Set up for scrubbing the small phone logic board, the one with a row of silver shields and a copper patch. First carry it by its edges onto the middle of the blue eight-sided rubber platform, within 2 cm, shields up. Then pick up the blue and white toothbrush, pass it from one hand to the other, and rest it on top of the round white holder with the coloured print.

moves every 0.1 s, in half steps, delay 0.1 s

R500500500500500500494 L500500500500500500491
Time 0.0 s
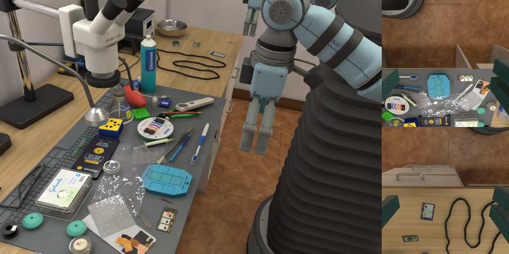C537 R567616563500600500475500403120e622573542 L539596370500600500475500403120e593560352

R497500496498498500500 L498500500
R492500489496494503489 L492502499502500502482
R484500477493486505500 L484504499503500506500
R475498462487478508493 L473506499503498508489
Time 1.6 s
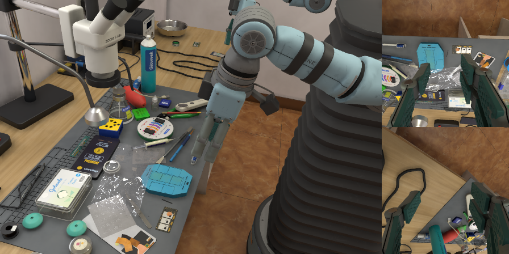C537 R547616528484590460544470415071e612573531 L516603367481598510477506403040e586561359

R471492442485474521500 L466512492500498510500
R471488440483474521492 L466514492500498510482
R471484442484474523500 L466514490498500511500
R473480440486474525496 L466516490498500511489
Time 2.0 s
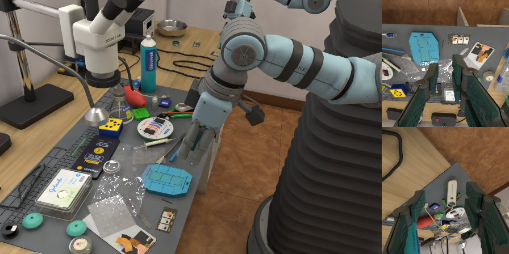C537 R541614515480583447563470429057e609573527 L509607365475596511477505403015e583561361

R475480439486476525500 L466516490496500511500
R475480441486478523500 L470516491496500511500
R481482453487482519500 L474512492495502509500
R487486470492488514500 L483508495497502507500
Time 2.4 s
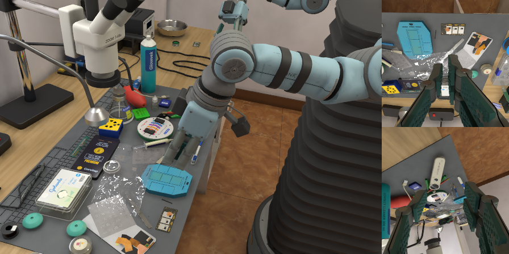C537 R535610503477573436579476444054e606572523 L502610363469595509476502403007e580561365

R493492483495494509500 L491504497
R499496494 L498500498
hold
L500500500
